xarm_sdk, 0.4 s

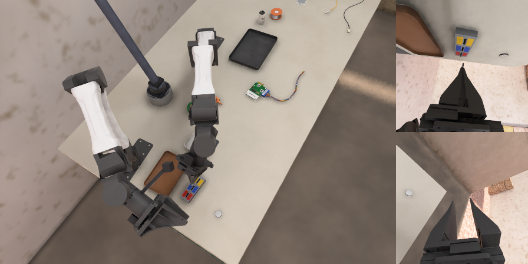R 378 -414 991, 91 -11 -39, 29 -50 82, 34. L 314 -277 867, -9 -72 -68, 99 -16 4, 1. Camera 576 -534 1763, -32 40 -86, 87 48 -10
right.set_servo_cartesian([378.2, -413.6, 990.7, 115.5, -24.8, 71.6])
right.set_gripper_position(384)
left.set_servo_cartesian([314.2, -277.1, 867.4, 176.8, 46.7, 78.2])
left.set_gripper_position(16)

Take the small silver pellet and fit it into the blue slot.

right.set_servo_cartesian([378.3, -413.6, 990.7, 115.6, -24.8, 71.6])
right.set_gripper_position(383)
left.set_servo_cartesian([313.6, -277.0, 864.2, 177.1, 46.5, 78.4])
left.set_gripper_position(0)
